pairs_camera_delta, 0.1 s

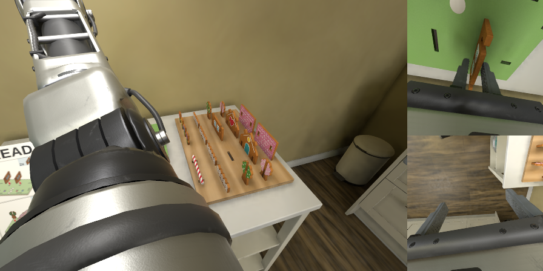R 305 62 195, 0 78 63, -44 -57 70, 110. L -370 -17 725, -9 60 80, -96 17 -23, 24. Base. Head 64 39. Camera 518, 0 -78 -63

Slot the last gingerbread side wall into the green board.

R: position x=+0 y=+0 z=+0 | L: position x=+3 y=-24 z=-20 rotation rx=+0.0 ry=+0.3 rz=-0.3 | base forward=+0 left=+0 turn_left=+0.0
